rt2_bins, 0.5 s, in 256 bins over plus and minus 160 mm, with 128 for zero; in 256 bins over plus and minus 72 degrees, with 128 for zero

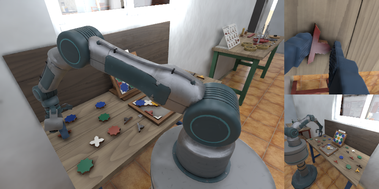R 485 446 22, -24 -5 -97, -95 -21 25, 33. Base. Camera -172 272 611, 78 -31 -55, -40 -92 -4

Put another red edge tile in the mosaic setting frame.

0 129 124 146 128 128 128 188 128 128 128
